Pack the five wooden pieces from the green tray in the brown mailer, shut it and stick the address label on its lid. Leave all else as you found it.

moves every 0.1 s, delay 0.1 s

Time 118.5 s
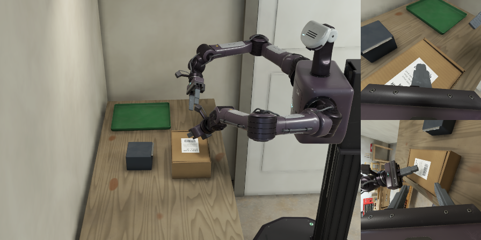C531 R515764723491559420468575558060e599718798 L510780688447566554571500570000e573707583

L510479457500500500540e528491466
L509481457500501500540
L509481459500501500540
L509481460
L509482462
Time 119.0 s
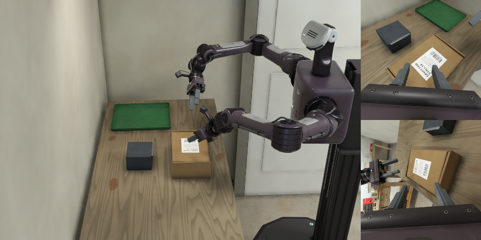C531 R515764723491559420468575558060e599718798 L515769665448566554572500570060e590705564

L507486470
L505490480
L503495490
hold
hold
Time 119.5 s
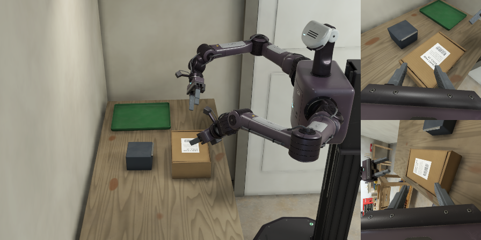C531 R515764723491559420468574558060e599718798 L517764655448566554572500570060e599707558

hold
hold
hold
hold
hold
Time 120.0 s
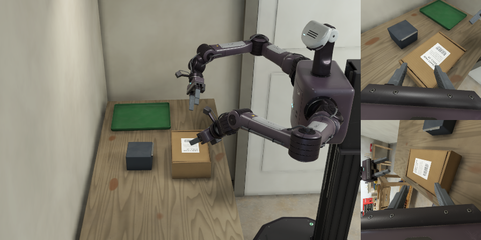C531 R515764723491559420467574558060e599718798 L517764655448566554572500570060e599707558

hold
hold
hold
hold
hold
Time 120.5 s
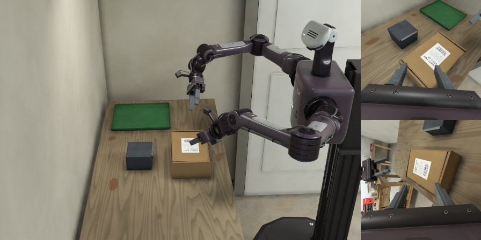C531 R515764723491559420467574558060e599718798 L517764655448566554572500570060e599707558

done
